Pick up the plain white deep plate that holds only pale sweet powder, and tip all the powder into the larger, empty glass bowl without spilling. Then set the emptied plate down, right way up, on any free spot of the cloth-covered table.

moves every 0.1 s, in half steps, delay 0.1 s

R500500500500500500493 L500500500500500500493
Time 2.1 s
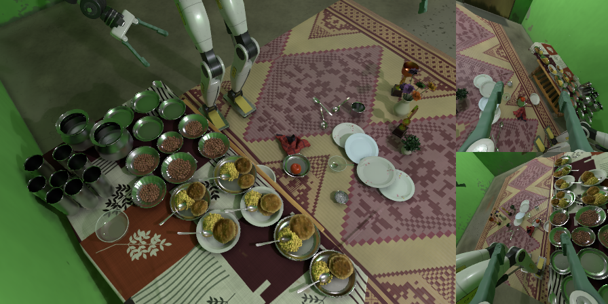C559 R422711492572567482449535421124e333594486 L660702524468553422410456507124e632608618

R516498492503506498500 L484508494501498502500
R539494480508514497482 L459522481506496506483
R561492466511520495500 L436534470510494508500
R576490456513526494479 L423542461511492510486
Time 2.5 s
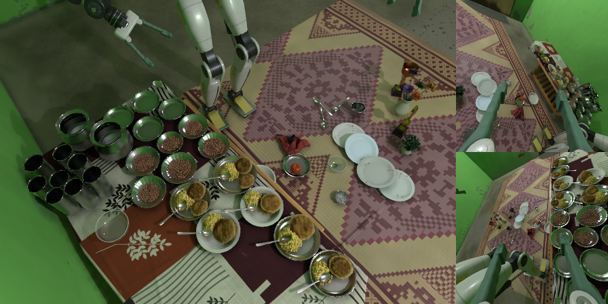C559 R428710489572566480444538426110e333595487 L654706521468555423411454504106e631609619

R584488453515530493500 L414548458512490511500
R586486452517530494486 L411548457515490512486
R588484451517530494500 L408548459515490512500
R588484448516530492486 L409548458514490510486
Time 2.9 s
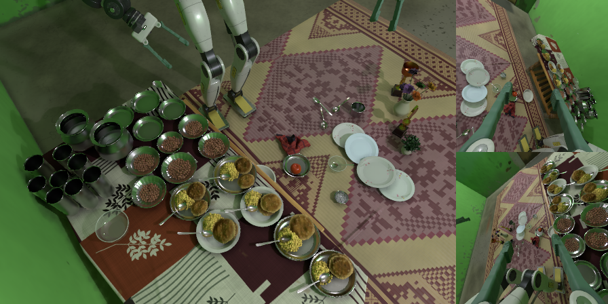C559 R449707477570565470431550448084e335609495 L633717511469560426416446491085e628616617

R586482450516530492500 L408550457512492511500
R584480449518530491488 L410548456513492513487
R584476449518530491500 L408550457515490512500
R583474447517532494489 L409550458515490512489
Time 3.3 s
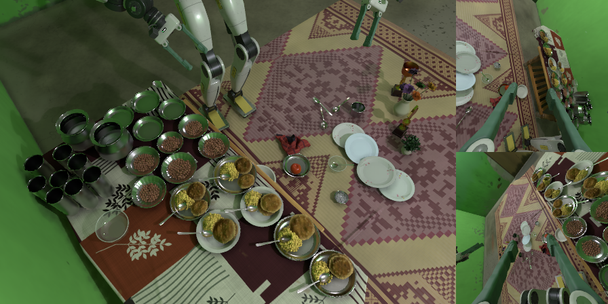C559 R467703466566565463425560472065e343626500 L613728502468564430423440480064e624625611

R580472447517532494500 L409550458515490512500
R578472448516530492491 L409548458514490510491
R578470448516530492500 L409548458514492510500
R577468446516530492495 L409550458513492513495
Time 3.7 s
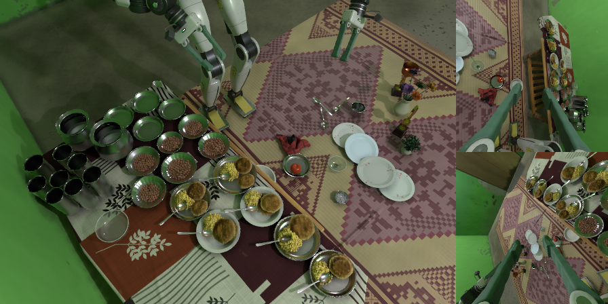C559 R484697455560567456425566498048e359644502 L593738493467568435430436469048e618636602

R577464446516530492500 L410550456513490513500
R574462445517530494500 L408550457514490510500
R574460445517530494500 L409548458514490510500
R573458444516532492497 L409550458515490512497
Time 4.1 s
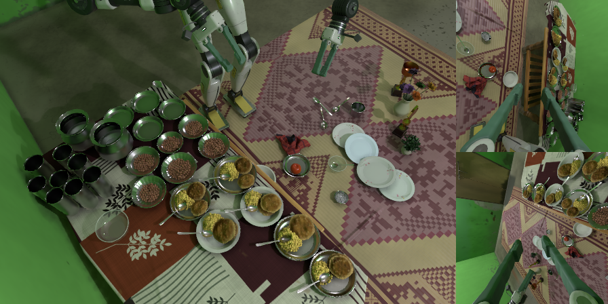C559 R501689443553570452431569523043e382659497 L574749483465571439439433458043e607646590

R572458445516532492500 L409550458515490512500
R569456444517530494500 L409550458514490510500
R566456444515530493500 L413550461514490510500
R562458449515528493500 L416546461514492510500
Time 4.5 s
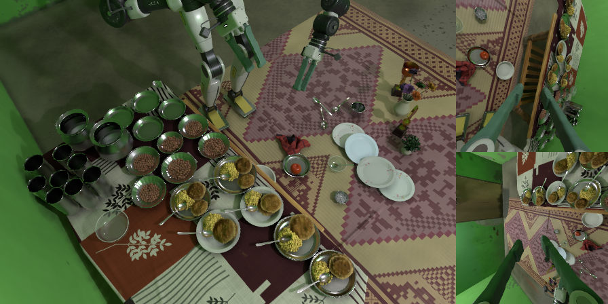C559 R516680431546573449443568546040e407664486 L554760474462574444449433447040e593654576

R551464453513524494500 L429538467513492509500
R543472470511518495500 L443530474509494506500
R527478478505512497500 L467518485507496503500
L486506493
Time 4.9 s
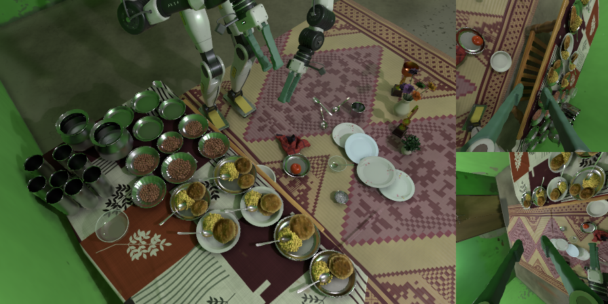C559 R525674424541575449452566558040e420663479 L542767469460575447455434441040e583657566

hold
hold
hold
R501506502 L498504501
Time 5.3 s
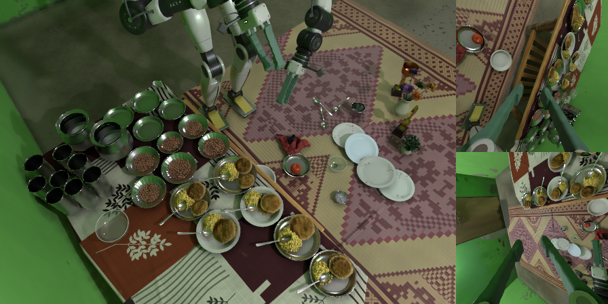C559 R525673423541575449453566559040e422662477 L542767468461576448455435440040e581657565

R500516500501500502500e500512500 L498514504e504510500
R498526501e499526498 L496526505e508524502
R498534501e498538497 L499534506e510538505
R498538501e497542495 L498540501500500500500e508544505
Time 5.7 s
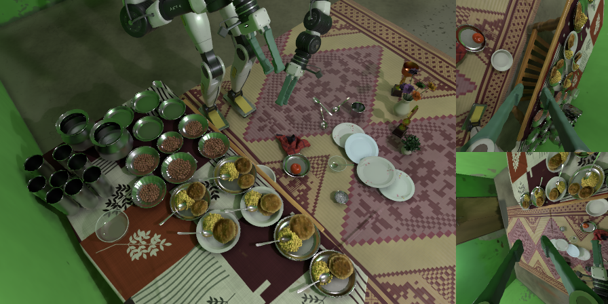C559 R525678423540576449453565560040e421665477 L541771469460576448455435439040e581660564

R500546500e497546495 L500548500e503548501
R500550500e495546496 L499550498e501548497
R500548500e498544497 L502546499e502546499
R500544500e501542497 L500542500e503544501
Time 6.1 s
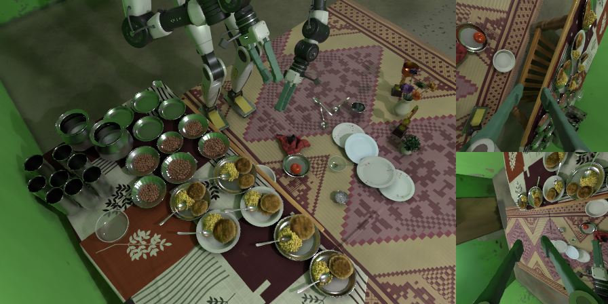C559 R525690423540576449453565559040e420676476 L541783469460576448455435439040e582672565

R500536500e503542498 L500536500e507542503
R500536500e502542496 L502536499e506542501
R500540500e500540496 L503540498e504542500
R502540499e501540494 L502540499e504542500
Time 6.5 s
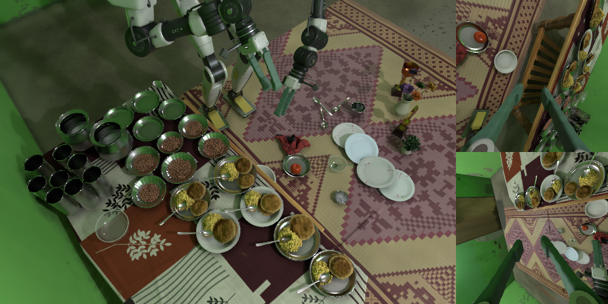C559 R525698423540576449453565559040e419685475 L541792469460576448455435439040e583681565

R502540499e501540494 L500540500e503542501
R500538500e500540496 L500540500e503542501
R500540500e500540496 L502540499e502542499
R500542500e497538495 L502542499e502540499
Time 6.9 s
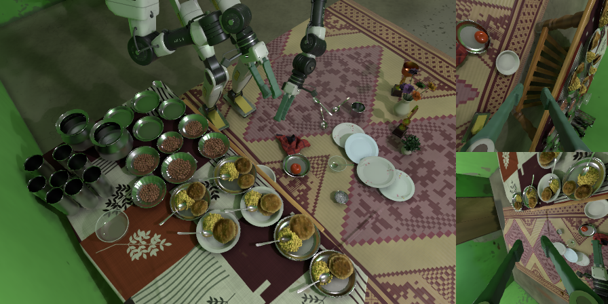C559 R525707423541576449453565559040e419694473 L541800469460576448455435439040e584690565

R500544500e497538495 L502542499e501540497
R500538500e500538496 L499538498e503540501
R502536499e500538496 L500538500e503540501
R502538499e500538496 L500540500e503540501
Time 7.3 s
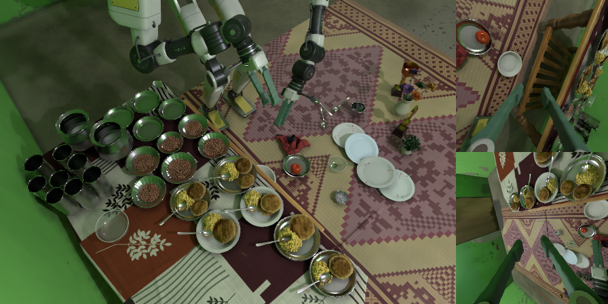C559 R525715423541576449453565559040e419702472 L541809469460576448455435439040e584699564

R500542500e498538494 L500540500e503542501
R500544500e496538493 L502542499e502542499
R500540500e497538492 L502542499e503542498
R500538500e498540494 L501540497e504542500
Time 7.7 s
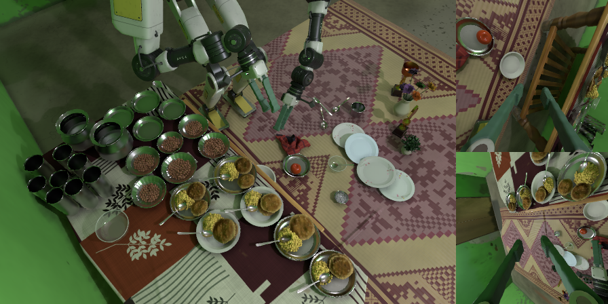C559 R525723423541576449453565559040e418708471 L541817469460576448455435439040e584706564

R500536500e501542494 L501536497e509542504
R502528499e506544498 L501528497e515542509
R502518499e507534500 L502518499e513530509
Re504516502 L502508499
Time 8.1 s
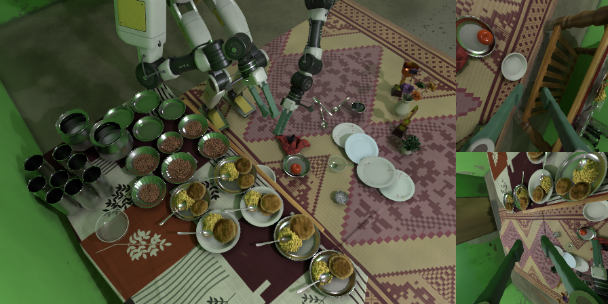C559 R526731423541576449453565559040e419719470 L541824468460576448455435439040e587716565

R500500500
hold
L500502500
hold
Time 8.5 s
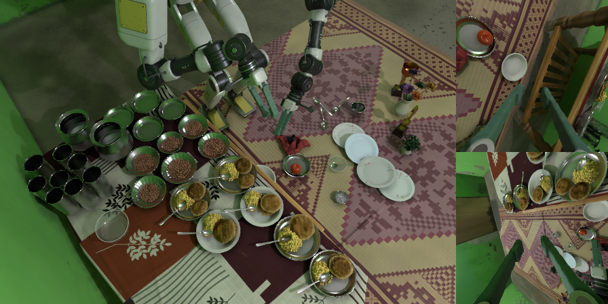C559 R526730423541576449453565559040e419719470 L542824468461576448455435439040e587716565

hold
R500506500e498504501 L499506503
R500514500e498514501 L499514503e500514504
R500526500e500526500 L498524504e502526503
R500534500e500536500 L498534501e505536504
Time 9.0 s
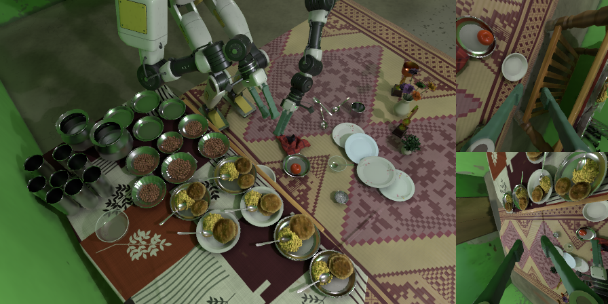C559 R526732423541576449453565559040e419720470 L542826468461576448455435439040e587718565

R500544500e500542496 L498544501e504544502
R500552500e496544490 L498552501e502548499
R500556500e493542485 L500554500e501550497
R500550500e496544490 L500548500e504548500
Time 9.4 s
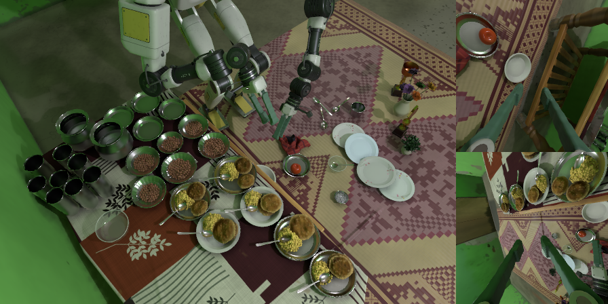C559 R526743423541576449453565559040e418730467 L541837469460576448455435439040e587729565

R500544500e501546497 L500542500e508548502
R500540500e503548498 L500542500e508548502
R500542500e501548494 L500544500e507548503
R500540500e503548493 L500540500e509548504
